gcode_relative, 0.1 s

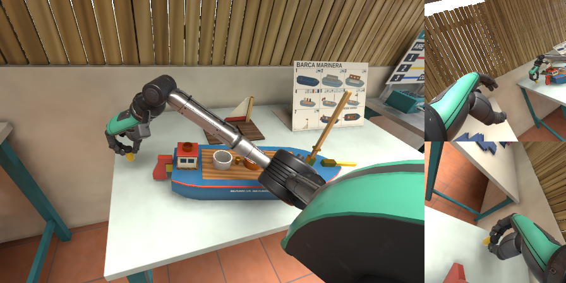R 584 -172 98, 13 -12 -98, 63 78 -1, 13, tips 15 33 124, 24 61 125, 6 60 125, -10 42 56, -22 42 51. L 367 410 344, 31 -59 -74, -65 43 -62, 61, tips 15 -9 124, 23 -84 125, 7 -84 125, -10 -40 66, -21 -39 59. Base. Head -40 32. Camera 138 -57 479, 56 -55 -62, -64 -77 10

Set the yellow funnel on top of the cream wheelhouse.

T1 G91 G1 X-10.6 Y-10.9 Z15.3 A0.3 B-0.1 C-1.1 S0.0
T1 M100 (thumb) -0.2 1.0 -0.6
T2 G91 G1 X0.0 Y0.0 Z0.0 A0.0 B0.0 C0.0 S60.8
